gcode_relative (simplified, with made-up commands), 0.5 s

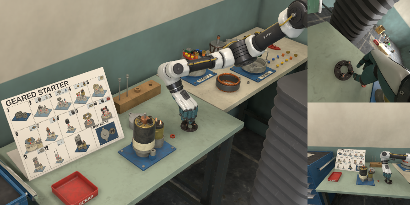R 303 -406 57, 1 0 -100, -36 93 0, 10, tips 15 29 125, 15 65 126, 7 44 74, -10 40 66, -21 39 60. Base. Camera 1197 760 1107, -44 -71 -56, -86 50 5

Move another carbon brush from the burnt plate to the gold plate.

G91 G1 X-0.5 Y-0.1 Z-10.1 A0.2 B0.0 C1.1 S10.4
